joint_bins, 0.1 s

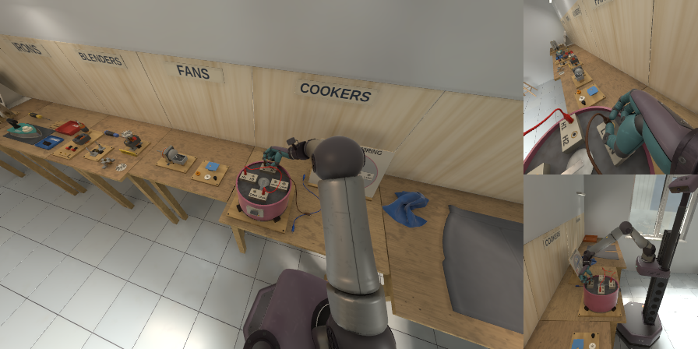R joints -34 56 -15 75 -97 -64 123, 506 423 181, -60 45 -66, 63 78 -3, 1, tips 17 34 107, 19 55 106, 7 45 62, -10 43 56, -22 41 51. Torso joints 696. Base. Camera 10 188 795, 55 28 -78, 45 -89 0

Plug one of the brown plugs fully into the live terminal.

128 128 128 128 128 128 128 0 129 129 127 127 129 129 128 128 128 128 128 128 128 128 128 128 128 128 128
